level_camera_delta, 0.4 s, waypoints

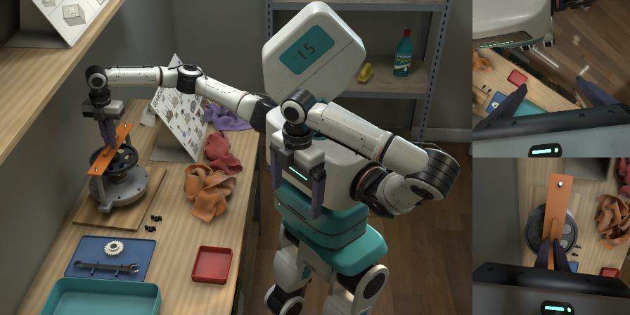R -476 1087 1527, 0 100 0, 98 0 -21, 11. L 107 883 990, 0 100 0, 60 0 -80, 128. Base. Camera 1330, -3 61 80, 100 4 0

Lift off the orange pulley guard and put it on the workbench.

R503462495500500500495
